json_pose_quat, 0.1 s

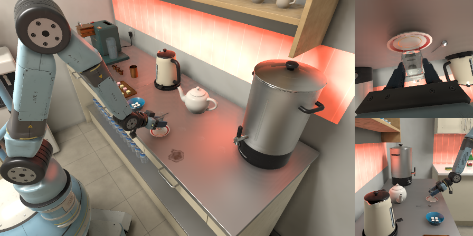R 574 365 914, 49 65 -57, -80 60 0, 45. Camera 765 -447 1608, -10 77 -63, 99 12 -1
{"arm": {"position": [0.574, 0.365, 0.914], "rotation": [0.413, -0.396, 0.794, 0.206], "gripper": 0.045}}

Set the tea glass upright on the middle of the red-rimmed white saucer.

{"arm": {"position": [0.574, 0.364, 0.903], "rotation": [0.414, -0.397, 0.793, 0.206], "gripper": 0.036}}
